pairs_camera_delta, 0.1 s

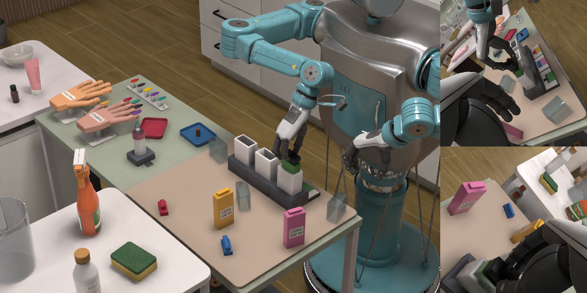R 184 18 1905, 6 71 70, -76 49 -43, 17, tips 15 32 124, 21 64 125, 4 64 125. L 351 59 1747, 3 82 57, 83 30 -47, 46, tips 15 -16 124, 21 -77 125, 4 -77 126. Base. Camera 1279, -3 -82 -57

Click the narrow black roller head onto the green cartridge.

R: position x=+1 y=+4 z=+3 rotation rx=-2.1 ry=-3.3 rz=+4.8 grip=-15 thumb thumb_x=+2 thumb_y=+23 thumb_z=-8 index index_x=-1 index_y=-14 index_z=-5 middle middle_x=+0 middle_y=-8 middle_z=-3 | L: position x=+0 y=+0 z=+0 grip=-1 thumb thumb_x=+0 thumb_y=+0 thumb_z=+0 index index_x=+0 index_y=+0 index_z=+0 middle middle_x=+0 middle_y=+1 middle_z=+0 | base forward=+0 left=+0 turn_left=+0.0
